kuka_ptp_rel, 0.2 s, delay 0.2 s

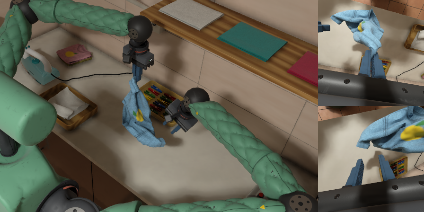R joints 115 55 -109 125 -67 61 -116, 624 -137 323, 0 42 -91, 0 91 42, 34. L joints 109 35 -85 114 111 -98 81, 629 41 462, 0 0 -100, 1 100 0, 4. Torso joints 787. Base. Camera -229 -648 1340, 61 41 -68, 62 -78 8

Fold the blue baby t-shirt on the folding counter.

R: PTP_REL {A1 1.47, A2 2.79, A3 -0.90, A4 1.79, A5 -0.67, A6 0.13, A7 -3.24}
R: GRIP(79.9)
L: PTP_REL {A1 0.05, A2 0.03, A3 0.04, A4 -0.09, A5 0.08, A6 -0.07, A7 -0.10}
L: GRIP(5.8)
SET_torso({t1 -1.3})
